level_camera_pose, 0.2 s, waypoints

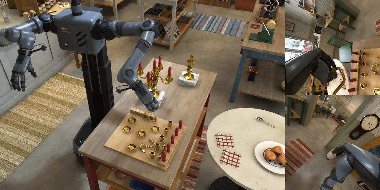R -589 779 1064, 0 100 0, -26 0 -96, 96, tips 17 -13 122, 29 106 123, 6 107 125, -18 107 121. L 51 899 1001, 46 86 24, -49 2 87, 9, tips 17 -34 123, 25 -60 125, 6 -59 124, -14 -43 56. Base. Camera 1205, 0 63 78, 100 0 0
R353695516500600500474500404096t500500500i500500500m500500500r500500500 L513725500546586524451502587009t500500500i500500500m500500500r500500500 B500500500

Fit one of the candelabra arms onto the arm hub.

L517711498558579521464502593000t503478492i499513495m500508496r500501501
